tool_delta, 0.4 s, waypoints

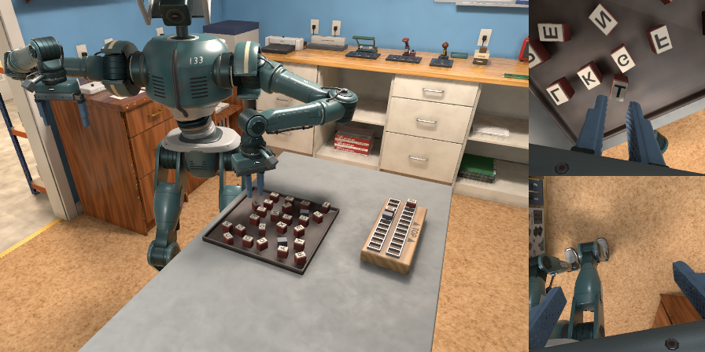R -592 413 1051, 0 100 0, -100 0 9, 110. L -32 568 898, 1 100 1, -93 1 -37, 21. Base. Camera 1488, 0 50 87, 100 1 0

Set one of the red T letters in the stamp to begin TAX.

R500500500 L500500530 B500500500
